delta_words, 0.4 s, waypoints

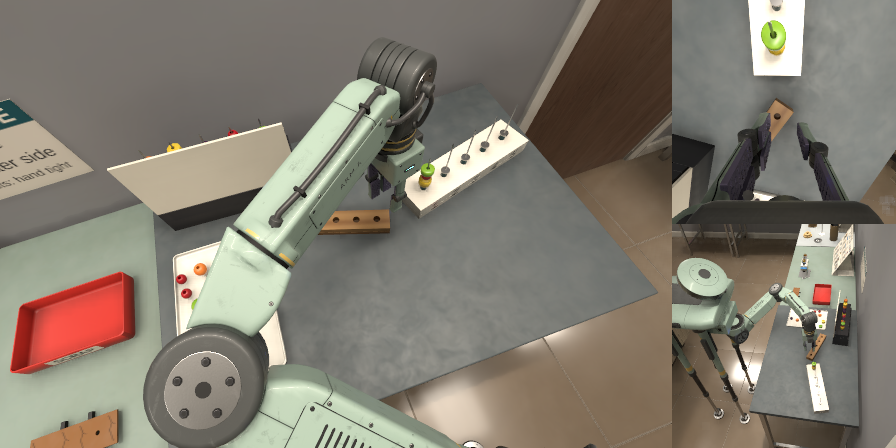R 44 507 330, 0 100 1, 55 1 -84, 34. Base. Camera 1486, -8 88 48, 100 10 0

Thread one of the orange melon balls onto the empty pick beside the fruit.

R left 115 down 15 near 95 tipaway 0 B500500500
